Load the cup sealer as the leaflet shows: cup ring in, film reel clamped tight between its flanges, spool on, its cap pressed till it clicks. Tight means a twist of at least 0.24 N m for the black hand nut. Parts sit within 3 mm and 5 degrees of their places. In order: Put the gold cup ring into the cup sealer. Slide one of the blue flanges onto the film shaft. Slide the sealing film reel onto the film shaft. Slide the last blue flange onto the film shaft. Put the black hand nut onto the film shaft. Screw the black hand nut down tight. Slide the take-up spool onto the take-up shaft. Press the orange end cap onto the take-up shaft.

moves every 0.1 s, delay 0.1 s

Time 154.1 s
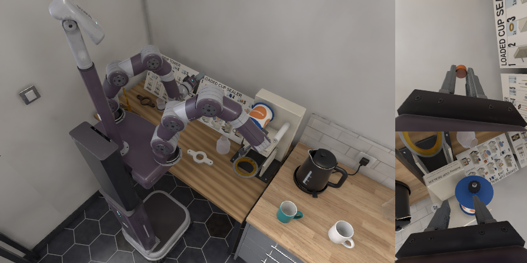C550 R572741446517569571424463554052e511654413 L509735551563500578462587531025e450670498

hold
L498499500
hold
L498499500
B499499500
B497494500
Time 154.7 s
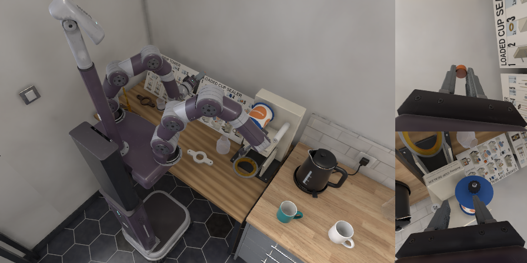C550 R571741446517569571424463554052e511654413 L509735551563500578462587531025e450671498

B493487500
B489480500
B485473500
B482467500
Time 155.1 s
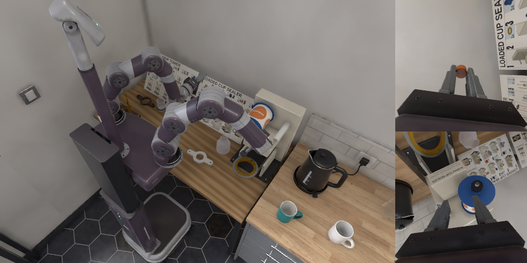C550 R573741442518569570424464554052e513654407 L511736547563500577462587531025e452671493

B478462499
B475456499
B473451500
B471446500
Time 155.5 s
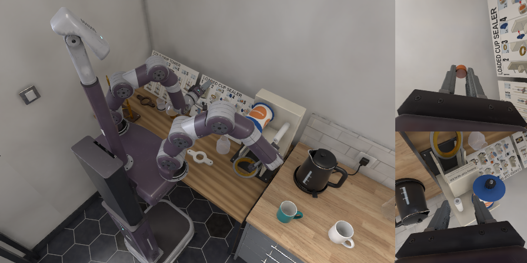C550 R580741424518569571424464554052e520654390 L518735529563500577462587531025e459671475

B468443499
B467441499
B466438500
B465437500
